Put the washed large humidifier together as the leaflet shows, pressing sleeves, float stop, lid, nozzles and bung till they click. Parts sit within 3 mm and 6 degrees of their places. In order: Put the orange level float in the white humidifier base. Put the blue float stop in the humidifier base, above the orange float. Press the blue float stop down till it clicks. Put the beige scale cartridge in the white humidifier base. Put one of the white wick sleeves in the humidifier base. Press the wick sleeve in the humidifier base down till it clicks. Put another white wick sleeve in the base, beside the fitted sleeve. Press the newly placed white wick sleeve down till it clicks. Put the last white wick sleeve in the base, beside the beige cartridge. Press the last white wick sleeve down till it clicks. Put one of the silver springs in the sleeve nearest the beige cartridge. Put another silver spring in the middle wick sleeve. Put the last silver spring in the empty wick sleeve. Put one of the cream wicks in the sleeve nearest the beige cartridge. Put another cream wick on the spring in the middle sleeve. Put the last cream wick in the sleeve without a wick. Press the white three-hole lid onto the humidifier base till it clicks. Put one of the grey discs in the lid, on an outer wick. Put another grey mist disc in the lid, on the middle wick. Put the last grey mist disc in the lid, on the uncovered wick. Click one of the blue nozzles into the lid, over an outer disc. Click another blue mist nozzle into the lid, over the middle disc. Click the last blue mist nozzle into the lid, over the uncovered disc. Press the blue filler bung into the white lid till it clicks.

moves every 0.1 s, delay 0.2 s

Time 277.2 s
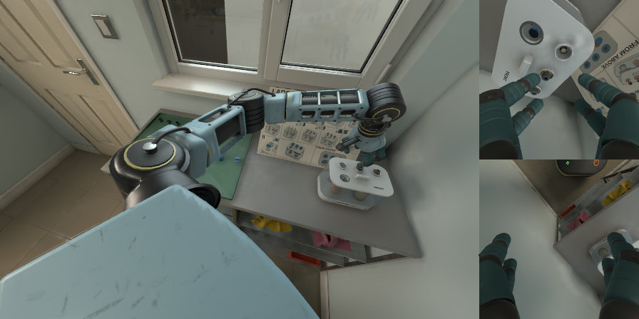C552 R604565244499600500442500581112t519434631i519566631m481566631r481434631e592511169 L595600333535593511470500595044t518530631i519470631m481471631r481529631e503561337 E554552

L429501516499492503500e439496518
L429500516499492503500
L430500516498492503500
L430500516498492503500
L430500517498492503500
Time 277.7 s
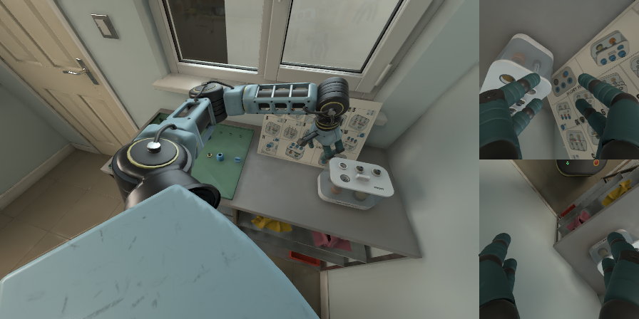C552 R604565244499600500442500581112t519434631i519566631m481566631r481434631e593511169 L567600340532594514460500592044t518530631i519470631m481470631r481530631e478561347 E554552

L429501517499492503500
L429500516499493503500
L429500515499493503500
L430500515498492503500
L430500516498492503500
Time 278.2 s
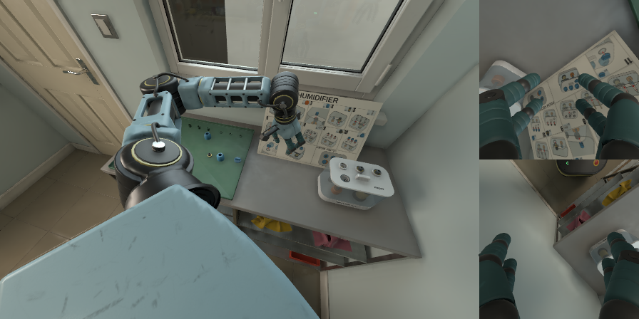C552 R604565245499600500442500581112t519434631i519566631m481566631r481434631e593511169 L538600348528595516450500587044t518530631i519470631m481470631r481530631e450555346 E554552

L430500516498492503500
L430500516498492502500e447470457
L430500516498492502500e451474453
L430499516499492502500
L430500516499492502500
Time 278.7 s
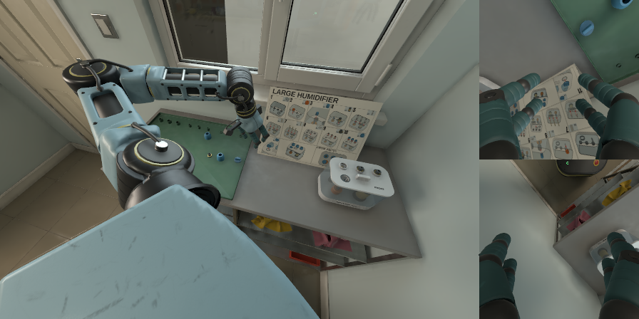C552 R605565245499600500442500581112t519434631i519566631m481566631r481434631e593511169 L510600355523596517441500580044t518530631i519470631m481470631r481530631e424542332 E554552

L430503516499492503500
L432507517499492502500
L435515518499492502500
L440525519499493502500e490496477
L450539519499495502500
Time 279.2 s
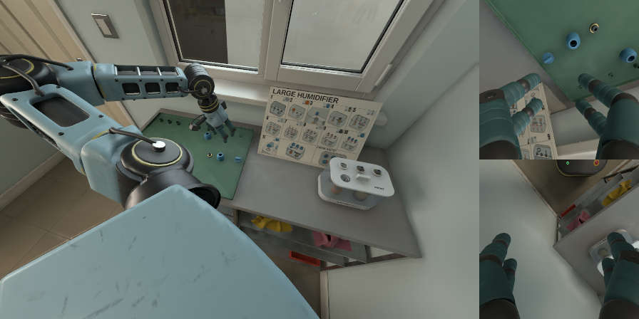C552 R605565245500600500442500581112t519434631i519566631m481566631r481434631e593511169 L481602363519597518432500573044t518530631i519470631m481470631r481530631e409533312 E554552

L462549519
L478553516
L490550512
L498541507
L501530504
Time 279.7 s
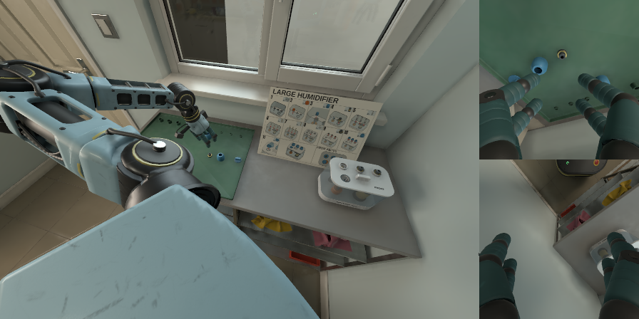C552 R605565245500600500442500581112t519434631i519566631m481566631r481434631e593511169 L464619371517597517428501570044t518530631i519470631m481470631r481530631e408533309 E554552

L502517501
hold
hold
hold
hold
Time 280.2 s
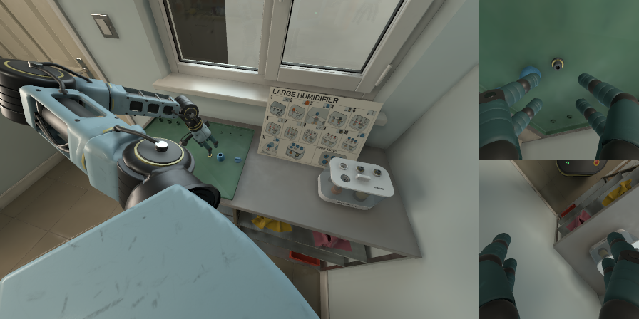C552 R605565245500600500442500581112t519434631i519566631m481566631r481434631e593511169 L464629372517597517428500570044t518530631i519470631m481470631r481530631e410536315 E554552

hold
hold
L501499498
L502499498
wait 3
L502507501500499500500t500495500i500504500m500504500r500495500e502507505
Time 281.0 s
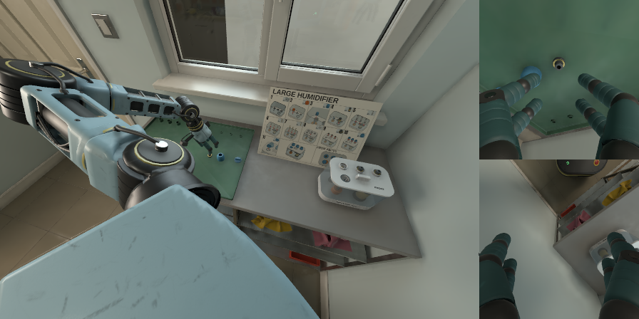C552 R605565245500600500442500581112t519434631i519566631m481566631r481434631e593511169 L465629372517597517428500570044t518530631i519470631m481470631r481530631e411536315 E554552

L505516504m500505500
L506524505t500495500i500505500
L505526504t500495500i500504500m500505500r500495500
L503523502t500495500i500504500m500505500r500495500
L501517500t500495500i500504500m500505500r500495500
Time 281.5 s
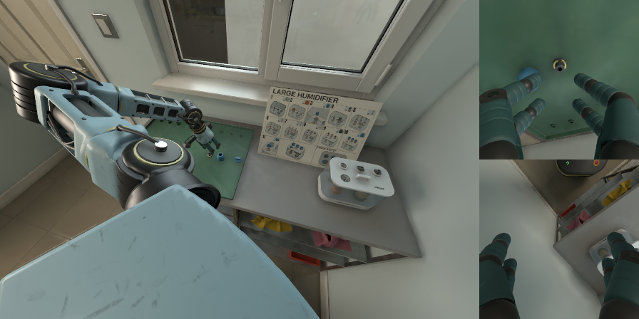C552 R605564245500600500442500581112t519434631i519566631m481566631r481434631e593511169 L466635374516597517428500569035t518525631i519474631m481474631r481526631e412538318 E554552

L500510499t500495500i500504500m500505500r500495500
Lt500495500i500504500m500505500r500495500
L500502499t500495500i500504500m500505500r500495500
Lt500495500i500504500m500504500r500495500
Lt500495500i500504500m500505500r500495500
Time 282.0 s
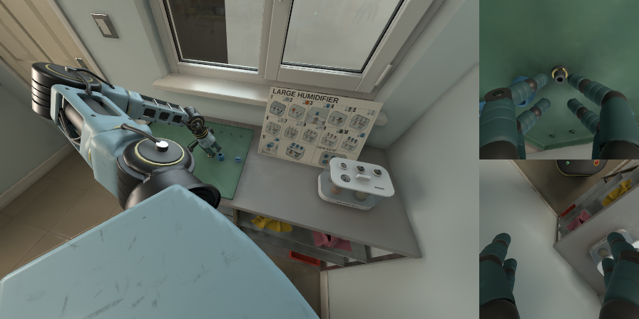C552 R605564245500600500442500581112t519434631i519566631m481566631r481434631e593511169 L467641374516597517428500569021t518517631i519479631m481482631r481518631e415540322 E554552

Lt500495500i500504500m500504500r500495500
Lt500495500i500504500m500504500r500495500
Li500499500m500505500r500495500
Lt500500499r500495500
Lm500505500r500495500
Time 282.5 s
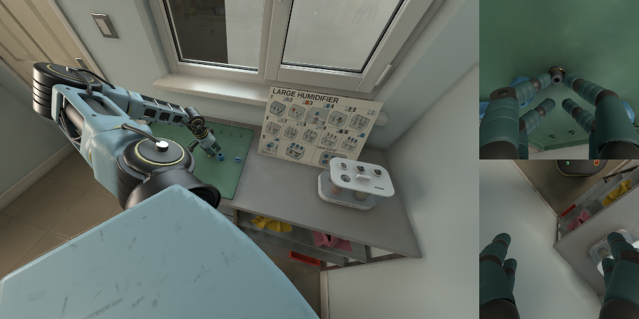C552 R605564245500600500442500581112t519434631i519566631m481566631r481434631e593511169 L467641374516597517428500569011t518510632i519483631m481488631r481511631e415540322 E554552

Lt500501500m500505500r500495500
Lm500505500
Lt500498499i500504499m500503498r500497498
Lt500494498i500509498m500508496r500492496
Lt500493497i500511497m500510495r500490495
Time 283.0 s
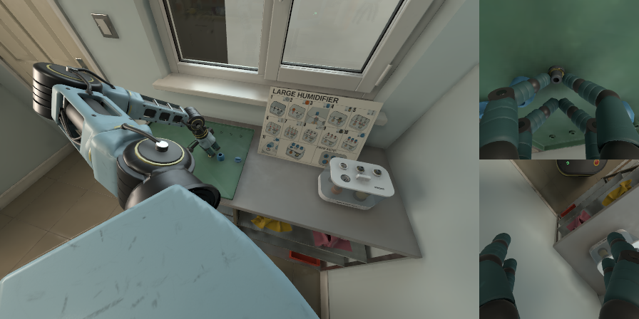C552 R605564245500600500442500581112t519434631i519566631m481566631r481434631e593511169 L467641374516597517428500569013t518511631i519482631m481493632r481506632e415540322 E554552

hold
Lm500509496
hold
L499494499
L499485499
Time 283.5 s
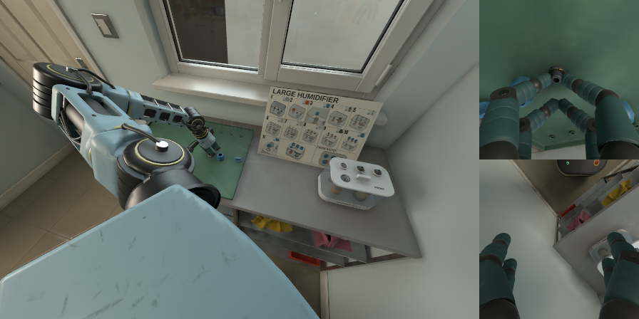C552 R605564245500600500442500581112t519434631i519566631m481566631r481434631e593511169 L467641374516597517428500569009t518509630i519484631m481494631r481505631e415540322 E554552

L498473497
L497461495
L494451492e484487472
L492442489e483487467
L495437486e484488466
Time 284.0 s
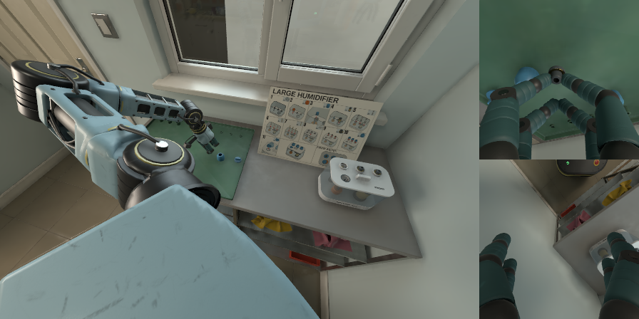C552 R605564245500600500442500581112t519434631i519566631m481566631r481434631e593511169 L466632374516597518427500569009t518509630i519484631m481494631r481505631e413538319 E554552

L503437484
L519445482499501500500
L537458481499503500500
L552472481499505500500
L562485481500506499500
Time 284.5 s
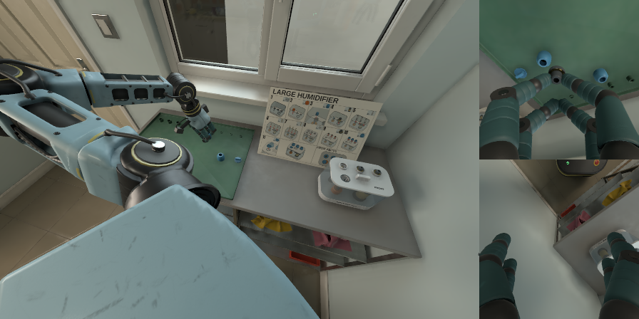C552 R605565245500600500442500581112t519434631i519566631m481566631r481434631e593511169 L468608368516597518428500569009t518509630i519484631m481494631r481505631e407533307 E554552

L566493482500506499500
L567497482500506499500e527519546
L567497481500506499500e533524548
L567497482500506499500
L567497482500506499500
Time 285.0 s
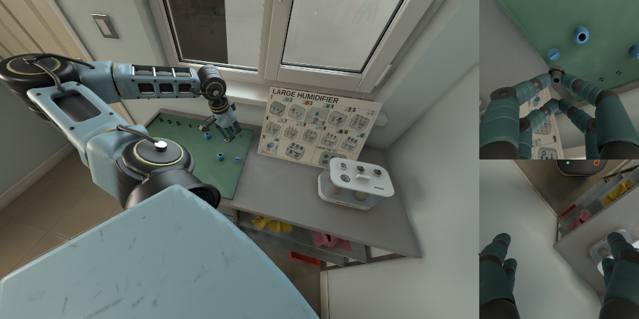C552 R605565245500600500442500581112t519434631i519566631m481566631r481434631e593511169 L493603361517597516433500575009t518509630i519484631m481494631r481505631e413535319 E554552

L568498482500505499500
L568498482500505499500
L567498482500505499500
L567498482500506499500
L567498481501506499500
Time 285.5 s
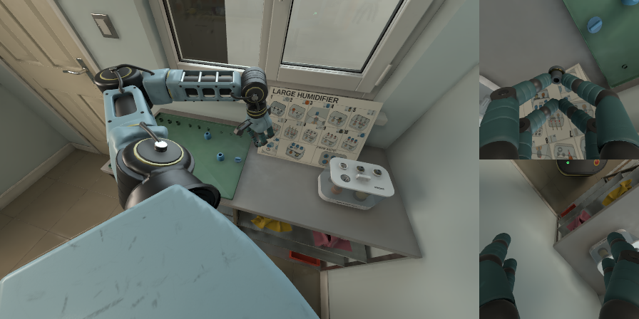C552 R605564245500600500442500581112t519434631i519566631m481566631r481434631e593511169 L521602354519597514439500580009t518509630i519484631m481494631r481505631e432547338 E554552

L567497481501506499500e570522515
L567497481501506499500e571517509
L567498482501506499500e569510504
L567498482501506499500e570508498
L567498482501506499500
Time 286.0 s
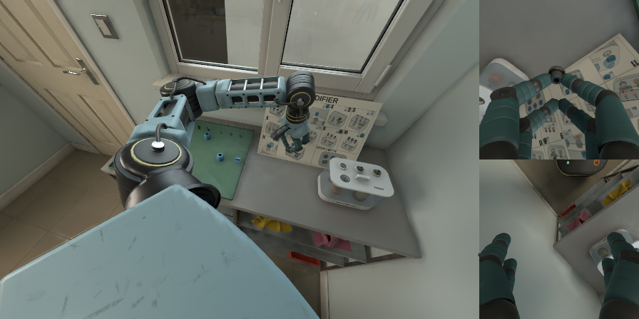C552 R604565245500600500442500581112t519434631i519566631m481566631r481434631e593511169 L549601346520597512446500584009t518509630i519484631m481494631r481505631e460559347 E554552

L566498482500506499500
L566498483500506499500
L566498483501506499500
L562501484501505499500
L554507486501504499500
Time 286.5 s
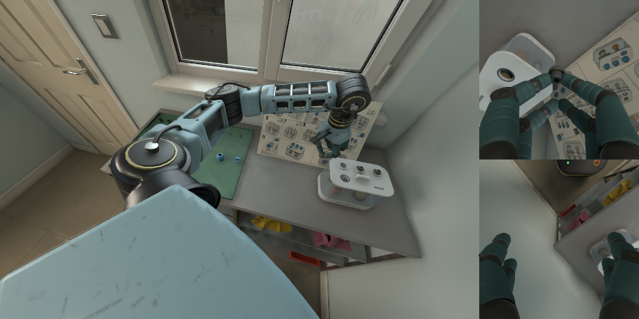C552 R604565245500600500442500581112t519434631i519566631m481566631r481434631e592511169 L577601339520597510454501589008t518509630i519484631m481494631r481505631e488561344 E554552

L540512490501503498500
L524516494
L510514498
L502510501
hold
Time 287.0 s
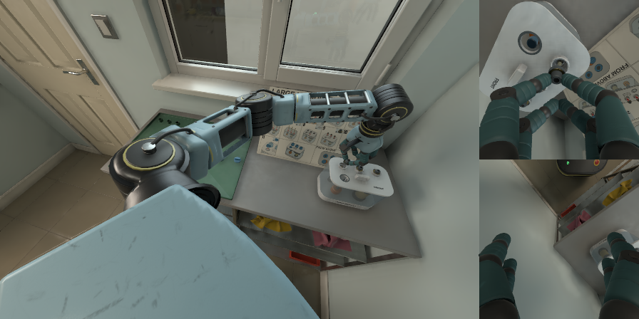C552 R604565244500600500442500581112t519434631i519566631m481566631r481434631e592511169 L596605334521597510458500591008t518509630i519484631m481494631r481505631e508560334 E554552

hold
Lt500495499i500510496
hold
hold
hold
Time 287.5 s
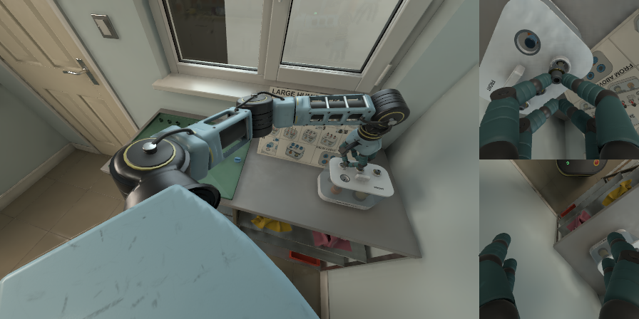C552 R604565244500600500442500581112t519434631i519566631m481566631r481434631e592511169 L597606334522597510458500591009t518509631i519485631m481494631r481505631e508561334 E554552

L498499500
L497499500
hold
hold
hold
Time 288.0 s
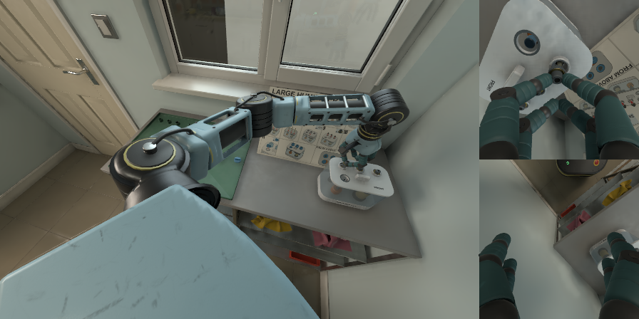C552 R604565244500600500442500581112t519434631i519566631m481566631r481434631e592511169 L597606335522597510458500591008t518510631i519485630m481494631r481505631e508561334 E554552

L498503502500500501500
L497506503501500501500
L497509502
L498509501
hold
hold
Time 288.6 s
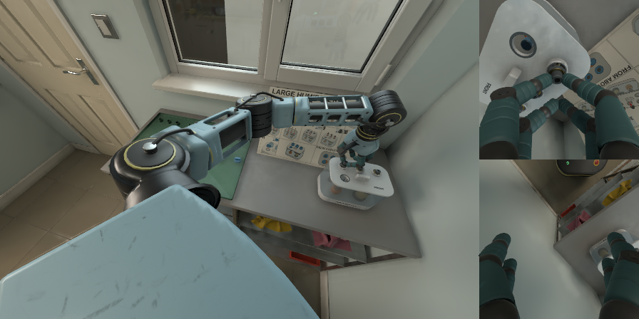C552 R604565244500600500442500581112t519434631i519566631m481566631r481434631e592511169 L596608335521597511458499591008t518510631i519485630m481494631r481505631e508562334 E554552

hold
L498500500t500495498i500506498m500507497r500493497
L498498500t500498499i500502499m500502499r500498499
Lt500501500i500499500m500499500r500501500
L498495500t500504500i500497500m500497500r500503500
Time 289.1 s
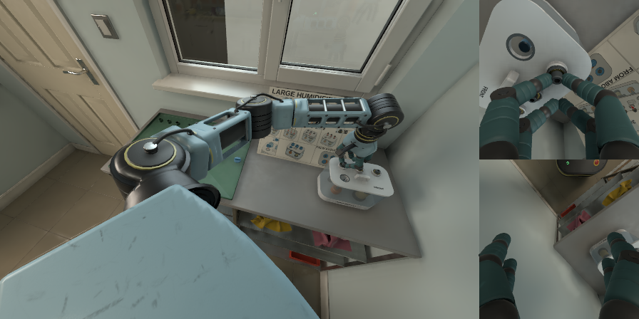C552 R604565245500600500442500581112t519434631i519566631m481566631r481434631e592511169 L596610335521597511458499591008t518510631i519485630m481494631r481505631e508562334 E554552

L498486500t500505500i500496500m500495500r500505500
L496477500t500517500i500483500m500482500r500519500
L485474503500501499500t500526499i500473500m500471500r500530500
L471477506500502499500t500528499i500471500m500468500r500532500
L454485510500503499500i500483500
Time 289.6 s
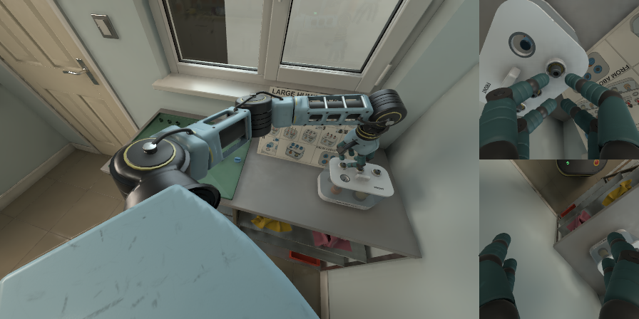C552 R604565244500600500442500581112t519434631i519566631m481566631r481434631e592511169 L596606335521597511458499591023t518517632i519478631m481487631r481513631e507561334 E554552

L440492513501504498500t500509500i500495500
L432497515501505498500
L428499515501505498500r500503500
L427500515500505499500
L427500515500506499500r500501500
